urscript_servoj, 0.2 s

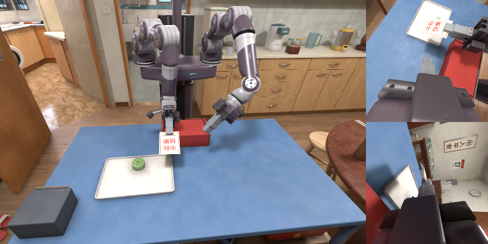R joints -23 61 20 108 25 -88 -87, 553 -77 131, 99 -3 -17, 17 0 99, 0. L joints 4 49 18 75 -115 -50 50, 575 68 157, 18 -69 -70, -97 -24 -2, 0. Torso joints 781. Base. Camera 1132 -89 566, -83 9 -55, 10 99 1
servoj([-0.4096, 1.0638, 0.3473, 1.8796, 0.4303, -1.5377, -1.5116]) # right
rq_move(254) # right
servoj([0.0668, 0.8609, 0.3087, 1.3116, -2.0059, -0.8774, 0.8728]) # left
rq_move(255) # left
set_torso([0.781])
set_base([0.000, 0.000, 0.0000])

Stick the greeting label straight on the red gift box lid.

servoj([-0.5847, 1.0632, 0.3368, 1.8546, 0.6042, -1.4866, -1.5147]) # right
rq_move(248) # right
rq_move(243) # left
set_base([0.000, 0.000, 0.0001])
